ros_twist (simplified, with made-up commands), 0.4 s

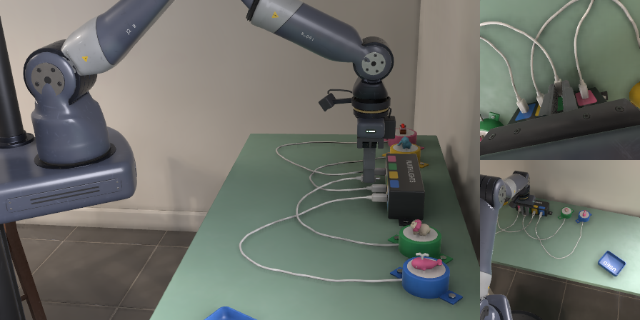R 577 -289 39, 0 1 -100, 52 85 0, 12. Base. Camera 8 -1176 492, 31 88 -37, 93 -35 -6

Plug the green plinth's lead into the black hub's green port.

twist: {linear: {x: 0.009, y: -0.005, z: -0.001}, angular: {x: 0.00, y: 0.00, z: 0.00}}
gripper: {position: 0.000}
cmd_vel: {linear: {x: 0.000, y: 0.000}, angular: {z: 0.000}}
